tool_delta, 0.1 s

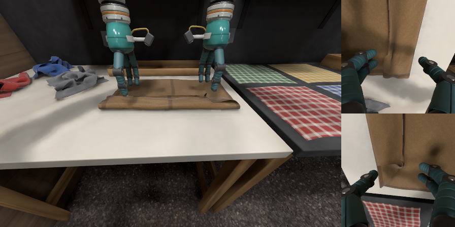R 120 150 337, 1 98 -18, -3 18 98, 79, tips 0 -48 146, 12 48 147, -12 48 147. L -125 155 318, 1 98 -18, 5 -18 -98, 80, tips 0 49 145, 12 -49 147, -12 -48 147. Base. Head -3 40. Camera 212, 0 64 77, 100 0 0

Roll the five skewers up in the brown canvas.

R499484502486501500501t500500500i500500500m500500500 L499514500515501500499t500500500i500501500m500501500 B500500500 E501499
